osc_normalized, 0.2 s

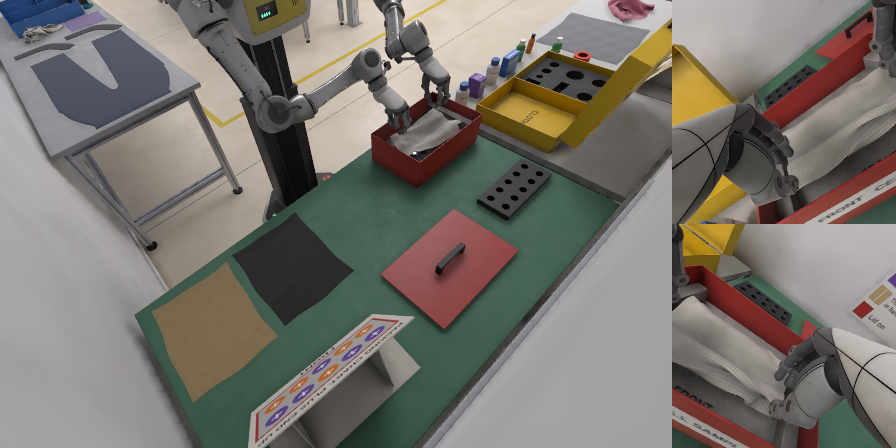R 507 142 952, 8 1 -100, 100 0 8, 25, tips 15 30 134, 25 71 135, 6 71 135, -11 44 72. L 501 340 947, 8 0 -100, -100 0 -8, 24, tips 15 -30 134, 25 -71 135, 7 -70 135, -11 -44 71. Base. Camera 1175 -606 1727, -52 33 -79, 65 75 -11

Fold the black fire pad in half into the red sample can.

[-0.023, -0.004, 0.091, 0.004, 0.023, 0.000, 0.53, 0.000, 0.000, 0.000, 0.000, 0.000, 0.000, 0.000, 0.000, 0.000, 0.000, 0.000, 0.000, -0.013, 0.000, 0.087, 0.002, 0.023, 0.002, 0.54, 0.000, 0.000, 0.000, 0.000, 0.000, 0.000, 0.000, 0.000, 0.000, 0.000, 0.000, 0.000, 0.000, 0.000, 0.000]
